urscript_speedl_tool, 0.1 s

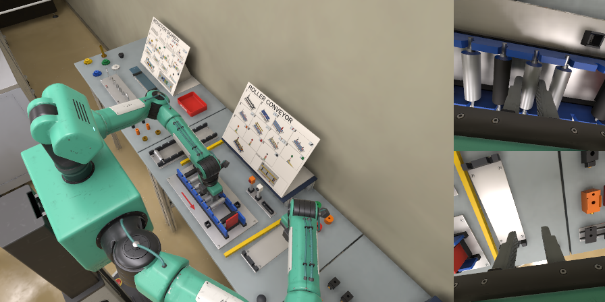R 208 1039 454, -1 100 -1, 53 -1 -85, 36. L -83 1161 714, 0 100 0, 59 0 -81, 21. Base. Camera 1217, -1 77 64, 100 1 0

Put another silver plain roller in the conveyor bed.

speedl(in_tool([0.000, 0.000, 0.000, 0.00, 0.00, 0.00]), a=5) # right
rq_move(172) # right
speedl(in_tool([-0.001, 0.000, 0.005, 0.00, 0.00, 0.00]), a=5) # left
rq_move(184) # left
set_base([0.000, 0.000, 0.00])
